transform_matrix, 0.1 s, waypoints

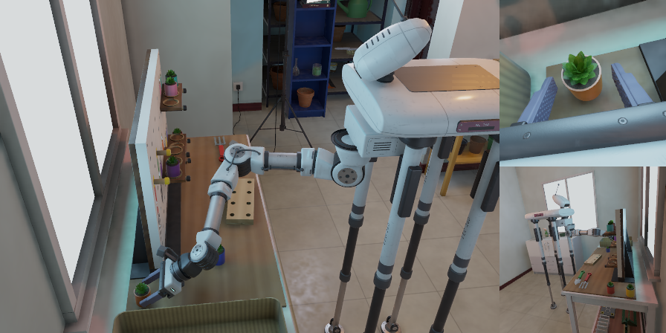R 897 246 50, 82 2 -58, 2 -100 0, 72. Base. Camera 679 1201 1116, -8 -83 -55, -100 9 0
matrix: 0.575 0.022 0.818 0.897 0.015 -1.000 0.016 0.246 0.818 0.003 -0.575 0.050; gripper: 0.072
base: 0.000 0.000 0.000

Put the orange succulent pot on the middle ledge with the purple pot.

matrix: 0.572 0.027 0.820 0.909 0.014 -1.000 0.023 0.246 0.820 -0.001 -0.572 0.038
